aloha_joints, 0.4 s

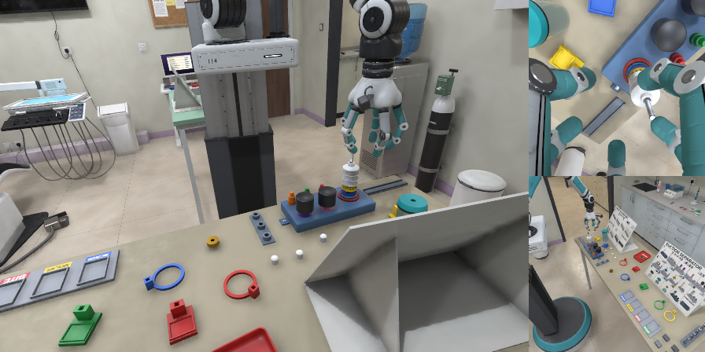R joints -34 41 102 0 36 -145, 502 299 1063, 0 0 -100, -100 2 0, 68, tips 0 -42 147, 40 -13 146, 24 34 147, -25 34 146, -40 -13 146. Torso joints 914. Base. Camera 1064 8 1319, -87 7 -48, 12 99 -7
[-0.591, 0.724, 1.789, 0.006, 0.628, -2.533, 0.43, 0.000, -0.042, 0.147, 0.040, -0.013, 0.146, 0.024, 0.034, 0.147, -0.025, 0.034, 0.146, -0.040, -0.013, 0.146, 0.914, 0.000, 0.000, 0.000]

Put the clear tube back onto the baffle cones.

[-0.555, 0.993, 1.337, 0.003, 0.806, -2.518, 0.48, 0.000, -0.045, 0.147, 0.044, -0.014, 0.146, 0.027, 0.037, 0.147, -0.027, 0.037, 0.146, -0.044, -0.014, 0.146, 0.914, 0.000, 0.000, 0.000]
